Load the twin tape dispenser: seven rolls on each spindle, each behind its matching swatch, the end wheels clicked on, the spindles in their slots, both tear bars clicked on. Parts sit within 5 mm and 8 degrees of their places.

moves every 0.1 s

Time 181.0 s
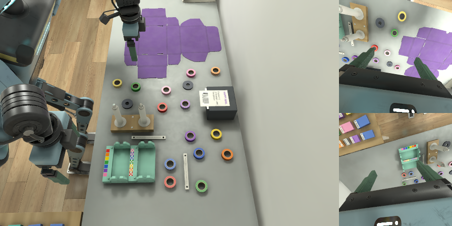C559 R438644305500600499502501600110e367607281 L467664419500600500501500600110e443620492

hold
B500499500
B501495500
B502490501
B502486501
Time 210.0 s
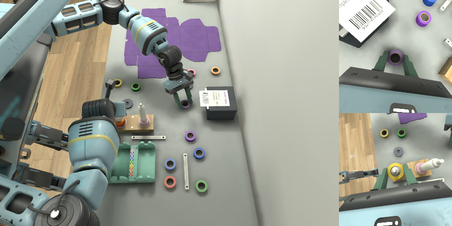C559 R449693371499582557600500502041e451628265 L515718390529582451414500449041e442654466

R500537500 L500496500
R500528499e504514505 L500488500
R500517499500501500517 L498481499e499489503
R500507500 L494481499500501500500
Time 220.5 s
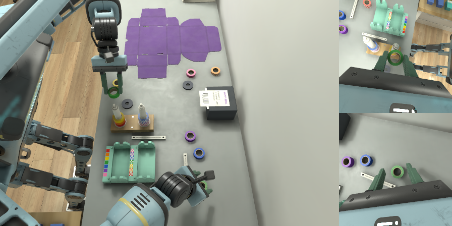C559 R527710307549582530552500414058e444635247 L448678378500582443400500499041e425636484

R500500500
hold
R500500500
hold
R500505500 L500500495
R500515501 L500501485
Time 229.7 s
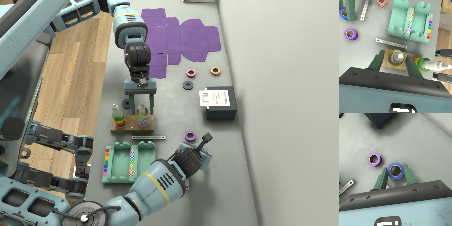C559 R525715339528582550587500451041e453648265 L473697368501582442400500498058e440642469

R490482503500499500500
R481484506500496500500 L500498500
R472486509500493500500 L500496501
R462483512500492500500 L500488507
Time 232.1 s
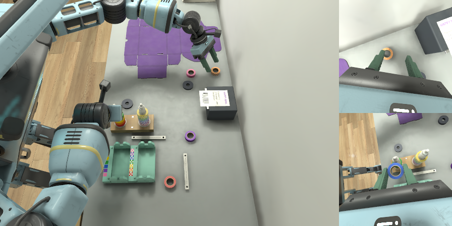C559 R448680360499582557600500502041e443616254 L548707434548582469446500416058e445650462

L523508517500491499500
L512504509501495500500
L504501502501498500500
hold
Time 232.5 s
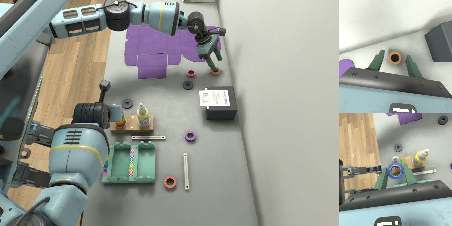C559 R448680360499582557600500502041e443616254 L553708437550582472451500413058e449652454

hold
R501500512 L501510498
R501502523 L501521496
R501506525 L500525496
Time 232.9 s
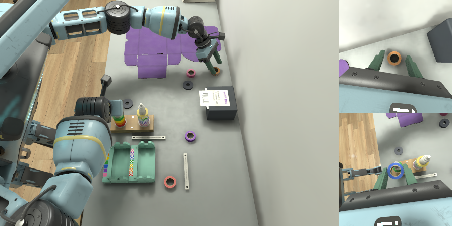C559 R448680367499582557600500502041e445616259 L553714436550582472451500413058e449655452

R501510520e509497522 L500520499500500500479
R501515510 L500512499
R500519503
R500525500
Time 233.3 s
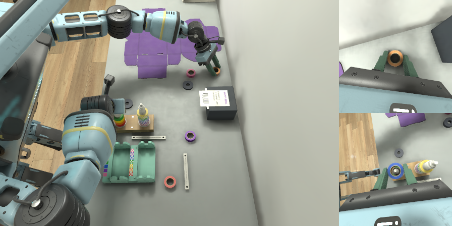C559 R449688371499582557600500502041e448616266 L553718435550582472451500413041e450658450

R500529500
R500527500 L500500500500500500495
R500522499500501500517 L500499500
R500512499 L500492500
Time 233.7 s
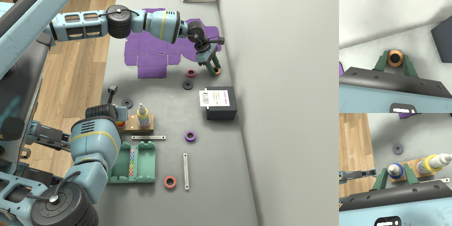C559 R449698370499582557600500501052e451622268 L553718435550582472451500413041e450658450

L500484500
L496481498
L491483493500501500500
R500498500 L482486487499506500500
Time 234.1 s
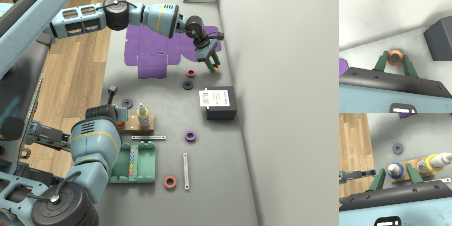C559 R449698370499582557600500501058e451623268 L550710433549582472450500414041e448653456

R501496499e498494500 L473487481499512500500
R500489494 L464486475500515500500
R501483487 L458483470500517500500e483483528
R507481475 L456481468499517501500e483484524
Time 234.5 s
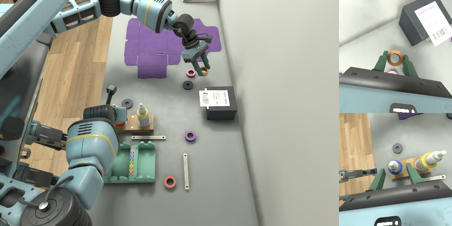C559 R449693366499582557600500501058e449619265 L534703422542582461432501427041e440647469

R515484467 L455481468499517501500
R525495467 L455483468500517501500
R535507472 L456482468500517500500
R542514484500500500500e501520491 L456482469500517500500
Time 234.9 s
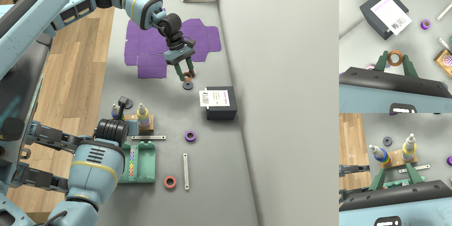C559 R460691354499582557600500501058e444625251 L517696409533582453418501443041e434643477

R547515495e509518507 L456482469500517501500
R548515501e513520514 L456481469499517501500
R548515502e513519515 L455482469499517501500
R548515503500500499500 L456481469500517500500
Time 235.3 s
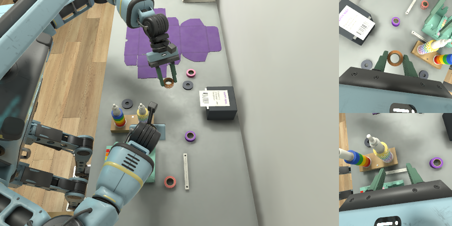C559 R483699354499582557600501502058e448633255 L495688394518582446405500469041e431640479

R547515503 L455482469500517500500
R548514502 L456481470499517501500
R548514502 L459483472500516501500e504490495
R547515503 L467486477500513500500
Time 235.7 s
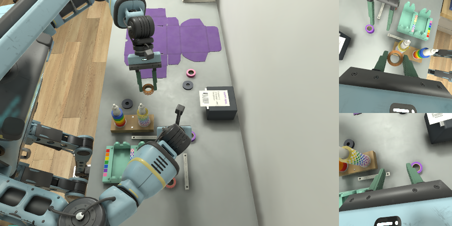C559 R501704356498582557600500502058e454643266 L479681383506582443400500490041e432636478

R544514502 L476490484500509500500
R535511502 L487495492
R524507502
R512504501
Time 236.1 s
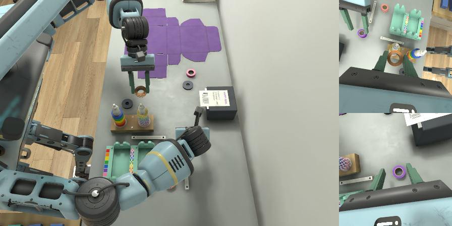C559 R517710357498582557600500502058e457651280 L472678378501582443400500498041e433635477

R504501500
hold
L500500500
R500501500 L500500498
R500510500 L500500488
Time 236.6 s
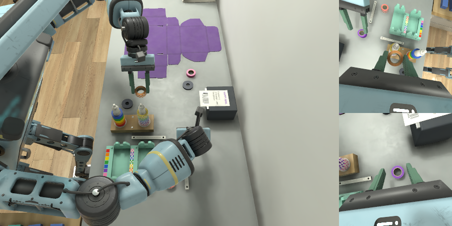C559 R518710357499582557600500502058e457651280 L472678378501582443400500498041e433635477

R500519499 L500501477
R501523499 L501505475
R501521499500500500479 L501510478
R500513500 L500515488
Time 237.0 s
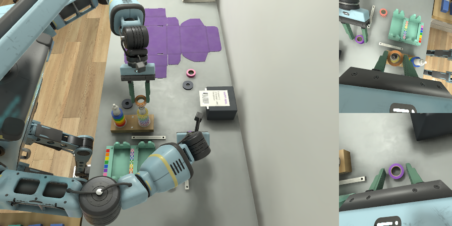C559 R518719357499582557600500502049e457656282 L473680368501582443400500498041e439635470

L500518496e502506499
L499519500e501505499
L500519500
R500500499500500500495 L500518500
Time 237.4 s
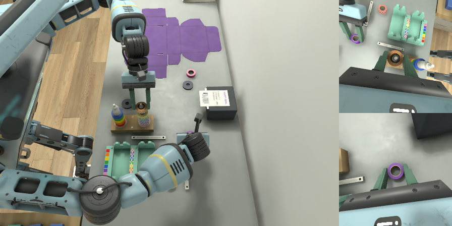C559 R518719357499582557600500502041e457657283 L472688367501582443400500498041e440638469

R499499499 L500517501500501500517
R500492500 L500510501
R499484500
R495480499
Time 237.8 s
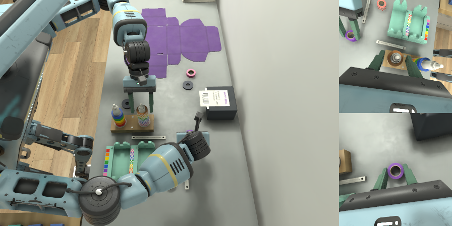C559 R518717357499582557600500502041e457655281 L472693367501582443400500499058e440640469

R488481497
R476482495e495481471 L500498499
R464480493e492476464 L500495501
R456479491e486475459 L500488507
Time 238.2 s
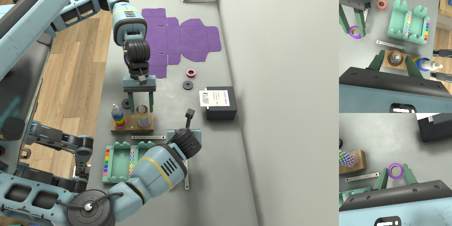C559 R508708354500582557600500501041e455646269 L472692367501582443400500499058e440640469

R453477491e484475462 L501482514
R451478493 L508484526
R451476496 L517488535
R450477501 L526500538e488502514
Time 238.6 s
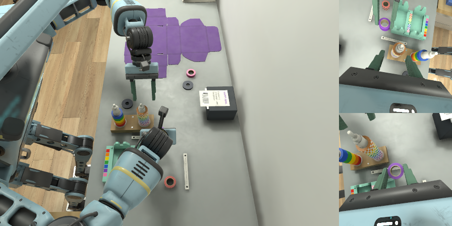C559 R486698350500582557600499501041e448636254 L476685378501582443400500499058e435639476

R451476507 L531511537
R452477512 L533517537
R453478515e493474500 L533518538
R454478517e495472507 L533516537
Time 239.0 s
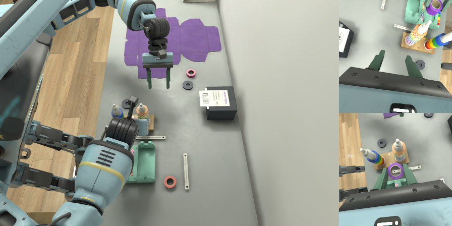C559 R465688354500582557600499501041e444624251 L490691395500582443400500499058e432643478

R456479517e496474508 L533516537
R465483514e497479508 L533517537
R475488509e497485506 L533518537
R487494505 L533517536
